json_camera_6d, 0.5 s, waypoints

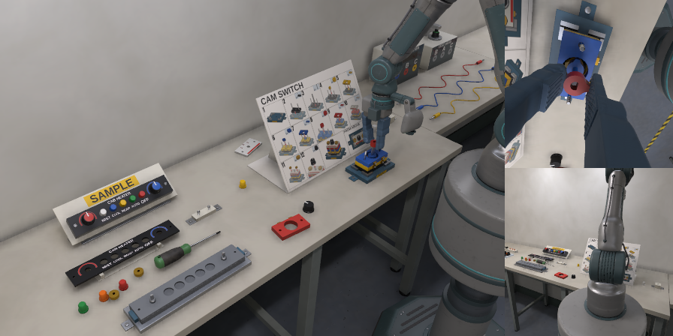R 390 -74 1538, 6 84 53, 63 38 -67, 28. Base. Camera 956, 0 -81 -59
{"arm": {"position": [0.390, -0.074, 1.538], "rotation": [0.773, -0.377, 0.510, 0.632, 0.383, -0.674], "gripper": 0.028}, "base": [0.000, 0.000, 0.000]}

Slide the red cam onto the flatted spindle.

{"arm": {"position": [0.390, -0.062, 1.546], "rotation": [0.773, -0.377, 0.510, 0.631, 0.383, -0.675], "gripper": 0.019}, "base": [0.000, 0.000, 0.000]}
